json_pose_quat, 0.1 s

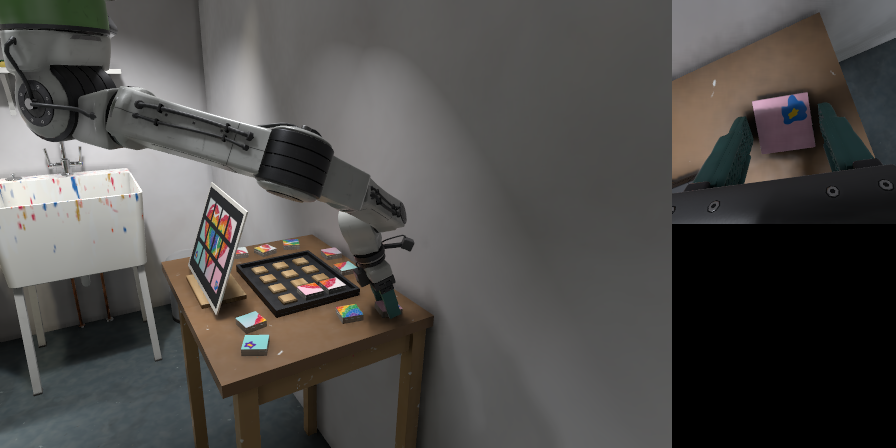R 794 -339 20, 26 -22 -94, -64 -77 0, 64. Base. Camera -35 -734 525, 79 52 -32, 55 -84 1
{"arm": {"position": [0.794, -0.339, 0.020], "rotation": [0.061, 0.926, -0.334, 0.163], "gripper": 0.064}, "base": [0.000, 0.000, 0.000]}

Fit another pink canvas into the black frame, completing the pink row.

{"arm": {"gripper": 0.041}}
